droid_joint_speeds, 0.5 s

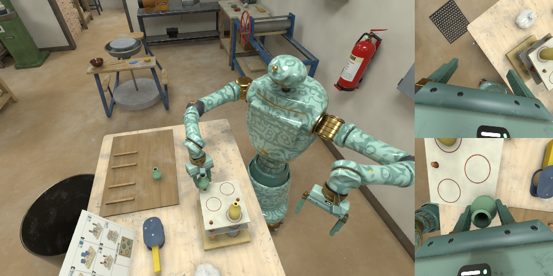R joints 97 17 -76 71 123 -106 13, 596 -50 1001, 6 24 -97, 96 -28 -1, 52. L joints 140 75 -113 116 124 -103 77, 477 382 1082, 35 2 -94, 9 -100 1, 110. Torso joints 280. Base. Camera 950 353 1828, -49 -50 -72, -70 71 -3

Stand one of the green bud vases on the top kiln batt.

[0.06, -0.66, 0.03, -0.88, -0.11, 0.04, -0.25, 0.59, 0.00, 0.00, 0.00, 0.00, 0.00, 0.00, 0.00, 0.00, 0.000, 0.000, 0.000, 0.000]
